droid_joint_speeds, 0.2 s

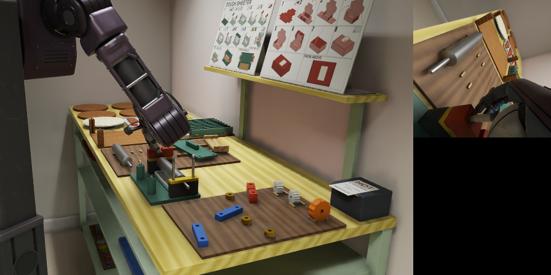R joints 16 35 -52 112 10 -56 0, 435 -72 98, 33 -23 -92, 60 80 2, 37, tips 12 14 105, 20 64 105, 5 64 105, -8 34 54, -18 33 48. Torso joints 871. Base. Camera -577 -860 486, 83 49 -26, 51 -86 3

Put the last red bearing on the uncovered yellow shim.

[0.19, 0.14, 0.11, 0.53, 0.26, -0.54, 0.08, 0.55, 0.000, 0.000, 0.000, 0.000, 0.000, 0.000, 0.000, 0.000, 0.000, 0.000, 0.000, 0.007, 0.000, 0.000, 0.000, -0.001, 0.000, 0.000, 0.00]
